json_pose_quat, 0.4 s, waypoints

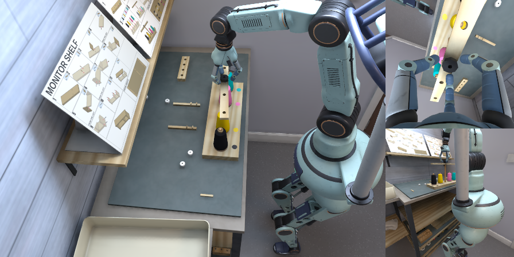R 373 -190 1141, 0 0 -100, 98 -20 0, 47, tips 0 -31 146, 28 16 146, -27 16 147. Base. Camera 366 767 2053, 10 -61 -79, -100 -7 -8
{"arm": {"position": [0.373, -0.190, 1.141], "rotation": [0.001, -0.773, -0.634, 0.001], "gripper": 0.047, "thumb": [0.000, -0.031, 0.146], "index": [0.028, 0.016, 0.146], "middle": [-0.027, 0.016, 0.147]}, "base": [0.000, 0.000, 0.000]}

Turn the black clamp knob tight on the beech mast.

{"arm": {"rotation": [0.003, -0.452, -0.892, 0.001], "gripper": 0.048, "index": [0.027, 0.016, 0.146], "middle": [-0.028, 0.016, 0.146]}}
